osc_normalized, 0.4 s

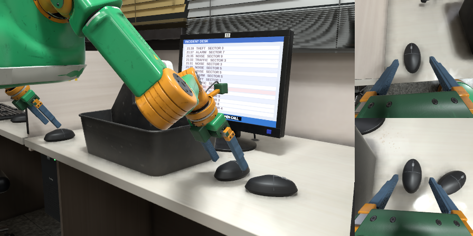R 429 -203 45, 56 -5 -83, -8 -100 1, 80. L 301 442 65, 63 0 -77, 0 -100 0, 80. Camera -232 -710 299, 69 70 -18, 72 -70 -1

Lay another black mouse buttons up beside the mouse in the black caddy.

[0.102, 0.012, -0.159, -0.004, 0.004, 0.008, -1.00, 0.004, 0.000, -0.001, 0.000, 0.000, 0.000, -1.00]
